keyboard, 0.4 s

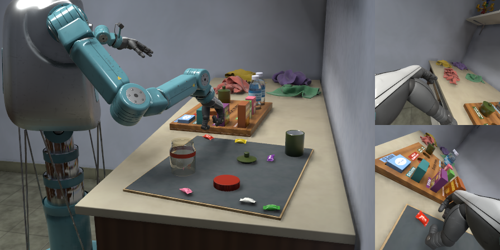R 80 435 1439, -1 100 0, 66 0 75, 23, tips 16 20 106, 17 72 108, 6 44 74. L -197 237 2016, 80 57 -18, -22 0 -98, 96, tips 15 12 123, 21 -106 124, 4 -106 125. Base. Camera 484, -1 28 96, 100 2 0

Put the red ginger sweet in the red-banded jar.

R> a2 f5 w2 x2 thumb 0 1 0 index 0 1 0 middle 0 0 1
